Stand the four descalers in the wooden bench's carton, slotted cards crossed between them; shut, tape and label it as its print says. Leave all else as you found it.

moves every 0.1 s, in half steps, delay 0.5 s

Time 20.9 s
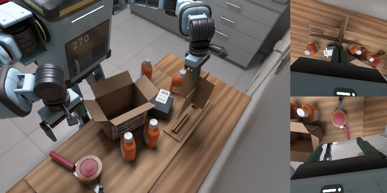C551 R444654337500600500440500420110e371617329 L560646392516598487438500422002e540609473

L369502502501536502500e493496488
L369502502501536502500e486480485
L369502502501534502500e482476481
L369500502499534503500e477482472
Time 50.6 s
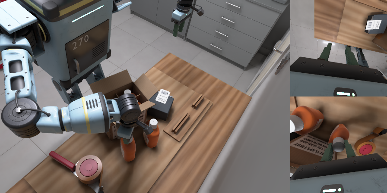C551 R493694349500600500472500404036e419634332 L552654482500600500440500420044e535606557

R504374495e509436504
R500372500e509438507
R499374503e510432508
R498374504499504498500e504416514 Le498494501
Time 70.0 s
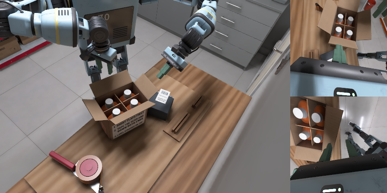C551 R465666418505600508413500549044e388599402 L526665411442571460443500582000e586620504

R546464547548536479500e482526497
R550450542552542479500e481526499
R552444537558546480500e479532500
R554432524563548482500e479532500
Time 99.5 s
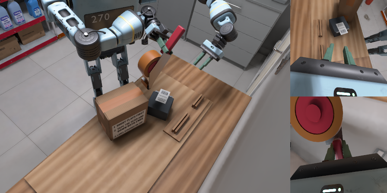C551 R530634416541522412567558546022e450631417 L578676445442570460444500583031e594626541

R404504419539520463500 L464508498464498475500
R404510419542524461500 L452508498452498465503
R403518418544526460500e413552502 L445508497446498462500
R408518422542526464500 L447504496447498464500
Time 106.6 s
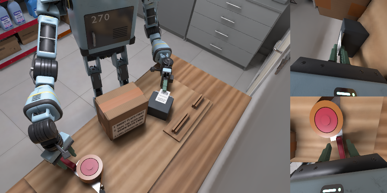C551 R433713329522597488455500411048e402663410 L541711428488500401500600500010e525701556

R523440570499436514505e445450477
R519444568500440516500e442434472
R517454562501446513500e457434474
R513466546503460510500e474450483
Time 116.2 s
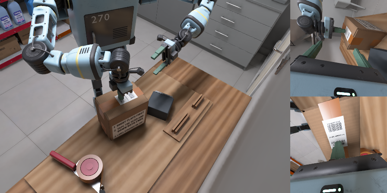C551 R484682391500600500556500417000e409637401 L521660422437523426520597513100e593626527

R504488502
R522488515
R539496528
R531510521
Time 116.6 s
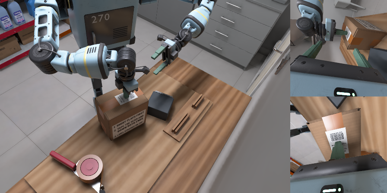C551 R489683394500600500556500417000e413638401 L521660422437523426519597513100e593626527

R512516509
R501514502
hold
hold
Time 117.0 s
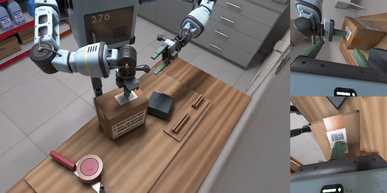C551 R490682396500600500556500417000e415637402 L521660422437523426520597513100e593626527

hold
R489506493
R478506485e478496494
R466506478
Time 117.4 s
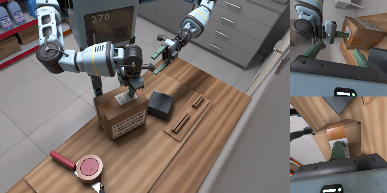C551 R495683398500600500556500417000e419638403 L521660422437523426519597513100e593626527

R462506474
R461506472
R461506472
R465506476
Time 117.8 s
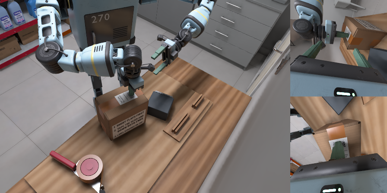C551 R494683398501600500556500417000e419638403 L521660422437523426519597513100e593626527

R473504481
R481506488
hold
hold
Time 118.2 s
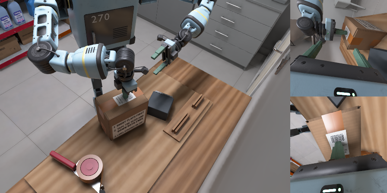C551 R487683393501600500556500417000e412637401 L521660422437523426519597513100e593626527

R496492498
R494474497501500502517
R487446494500500500500
R473428490500500500540
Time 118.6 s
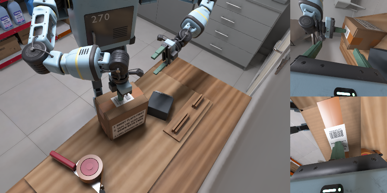C551 R483683390501600500556500417000e408637401 L521660422437523426519597513100e593626527

R457432486500500500535e463456492
R444444479500500500540e448448491
R439452475500500500540e444458496
R441456479500500500540e449464500
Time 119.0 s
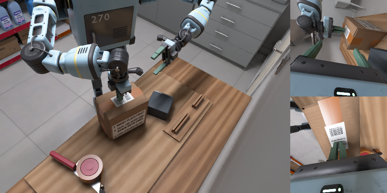C551 R481680390500600501556501417014e407636400 L521660422437523426519597513100e593626527

R456464484e462472502
R471478489e476484502
R485492495
R496496498
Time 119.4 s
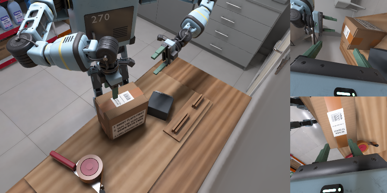C551 R471666386500600500556500417068e400627399 L521660422437523426519597513100e593626527

hold
hold
hold
hold
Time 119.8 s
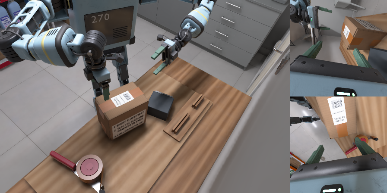C551 R463659383500600500556500417100e391621399 L521660422437523426519597513100e593626527

hold
hold
hold
hold
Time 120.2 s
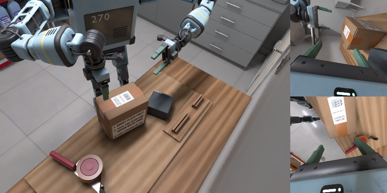C551 R463659383500600500556500417100e390621399 L521660422437523426519597513100e592626527

hold
hold
hold
hold
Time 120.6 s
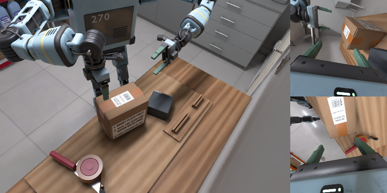C551 R463659383500600500556500417100e390621399 L521660422437523426519597513100e592626527

done
